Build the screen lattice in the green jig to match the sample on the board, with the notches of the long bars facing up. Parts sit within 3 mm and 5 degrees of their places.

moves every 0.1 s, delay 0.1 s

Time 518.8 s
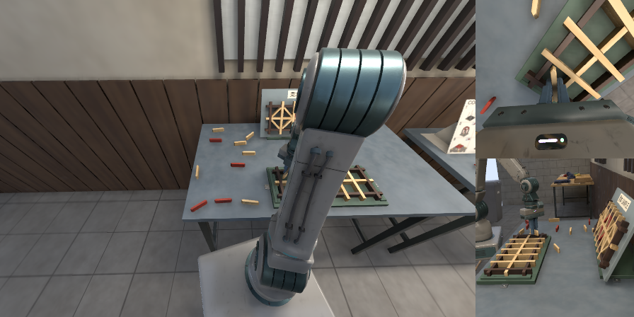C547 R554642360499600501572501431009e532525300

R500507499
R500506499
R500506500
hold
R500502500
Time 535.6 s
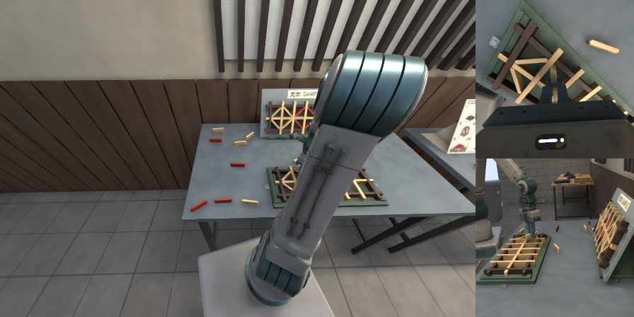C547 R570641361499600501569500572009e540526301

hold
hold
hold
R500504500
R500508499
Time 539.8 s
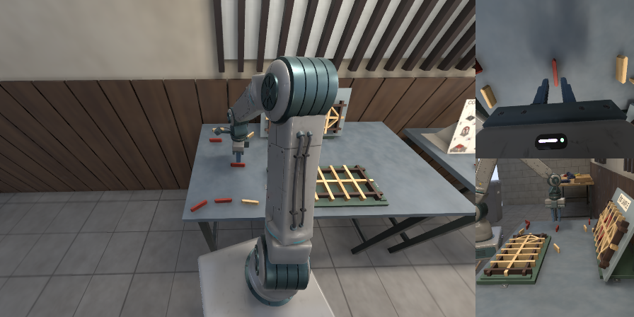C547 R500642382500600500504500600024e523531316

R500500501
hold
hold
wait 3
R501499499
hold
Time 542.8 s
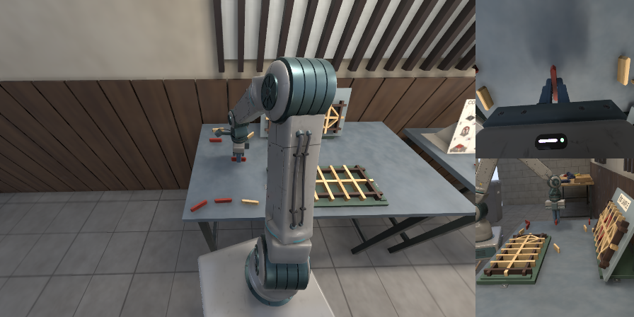C547 R502641381500600500506500600009e524530314

R538491484500510500500
R546496481500511500500
R550499478500511500500
R551500478499511500500
R551500478499511499500
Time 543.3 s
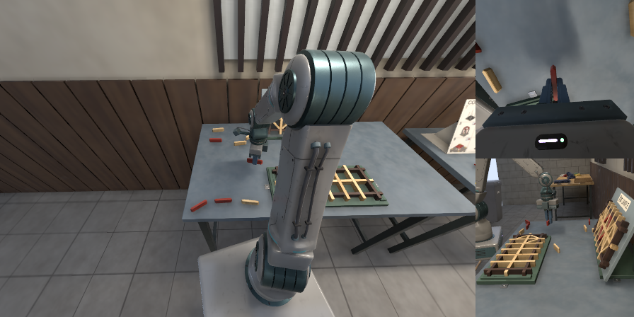C547 R526639371499600500526500597009e529526303

R551500478499511499500
R551500478500511500500
R551500478500511500500
R551500478500511500500
R550500478500511499500
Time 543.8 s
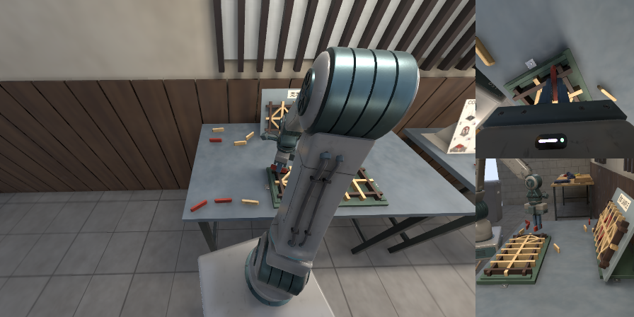C547 R549639361499600500542500591009e534524296

R550500478500511499500
R551500478500511500500
R551500478500511500500
R549500479500511500500
R544501481499511499500
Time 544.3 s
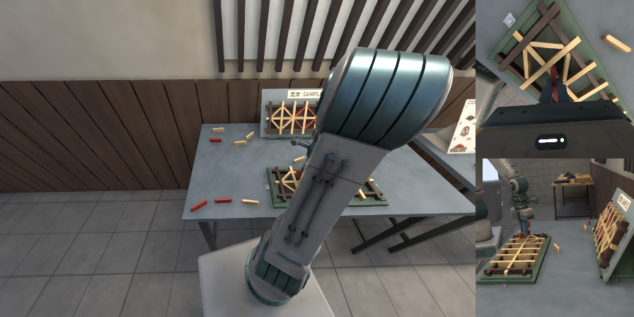C547 R574639350499600501559500581009e539524293

R537503484499510499500
R525505489500508499500
R515507494500506500500
R507505497500504500500
hold
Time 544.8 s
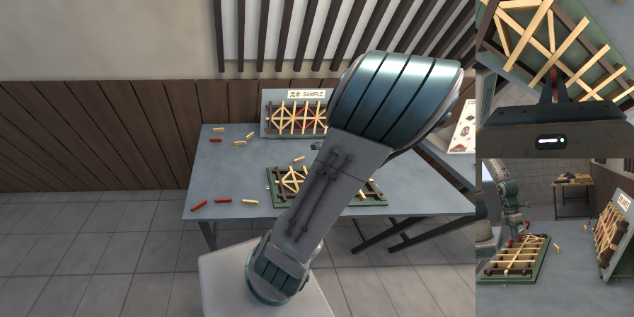C547 R586641345500600500569500572009e543525295

hold
R500500500
hold
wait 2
R500504500
R500508500
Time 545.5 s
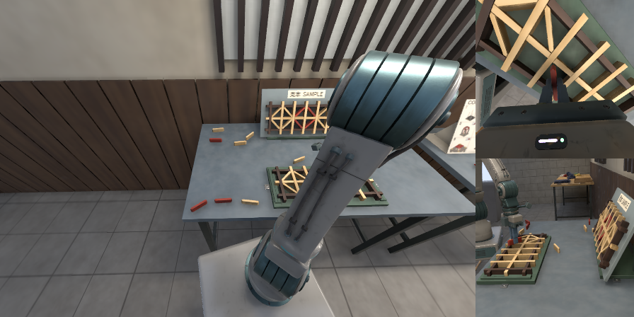C547 R586642345500600500569500572009e543525296

R500509500
R500507500
R499506499
R500506500
R500504500
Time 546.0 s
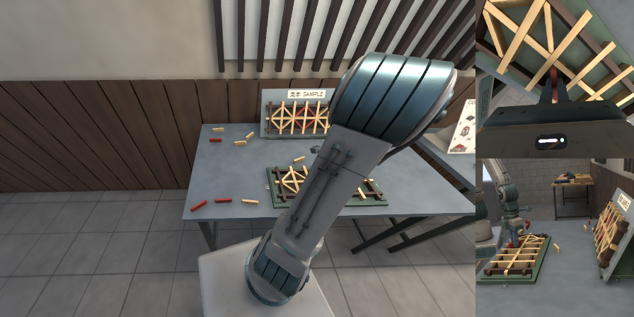C547 R586646345500600500569500572009e545526298

hold
hold
hold
R500506500
R500511500
R500513500
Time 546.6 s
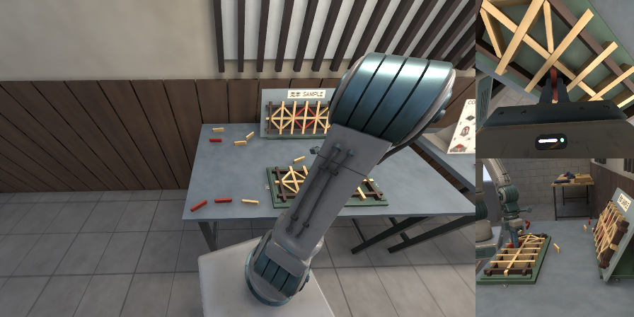C547 R586647345500600500569500572009e546527300

R501508500500500500510
R500504500500500500509
hold
hold
R500498500
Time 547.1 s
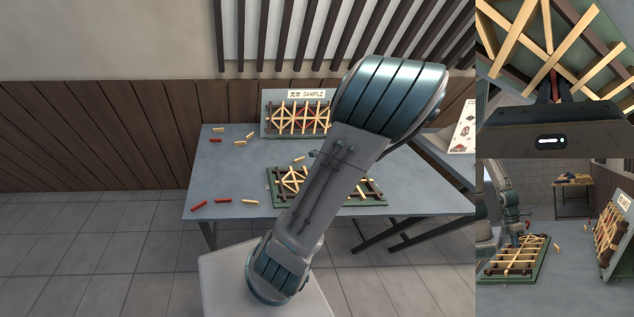C547 R586650345500600500569500572018e547527301

R500489500
R499479500
R493472500500497500500
R485472502500494500500
R470482505500491500500
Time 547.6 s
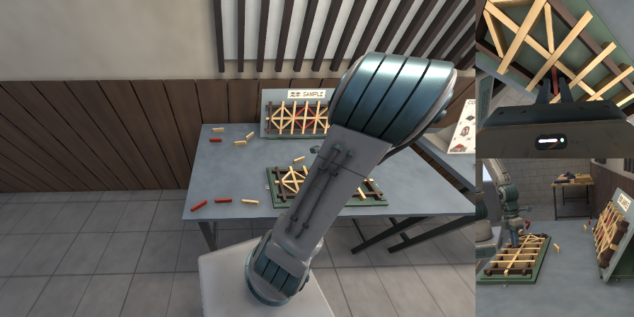C547 R585642345500600500567500574018e542524294

R457493506500490500506
R447500505500488500500
R444500504500488500500
R443499502500488500500
R443500501500488500500
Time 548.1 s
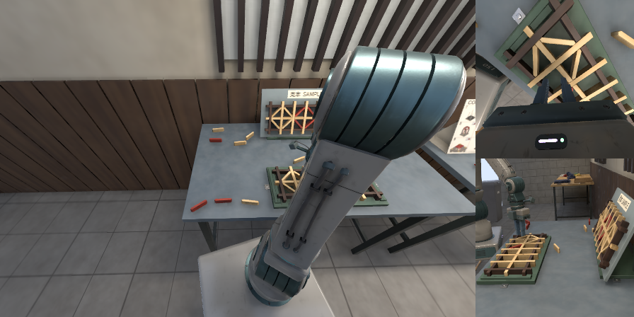C547 R559639348500600501551499586024e533522287

R443500499500488501500
R443500498500488501500
R444500496500488501500
R444500493500488500500
R444500492500489500500
